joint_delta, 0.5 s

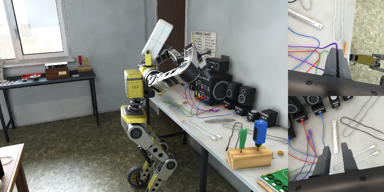R joints 142 63 -101 132 -81 88 68, 372 -219 339, 57 0 -82, 0 -100 0, 23. L joints 110 33 -93 129 -80 50 15, 304 -42 228, 7 -58 -81, -99 -12 0, 2. Torso joints 330. Base. Camera -253 -1503 698, 16 93 -33, 98 -18 -4

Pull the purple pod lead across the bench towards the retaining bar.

L440398398581251488732498 B500500500
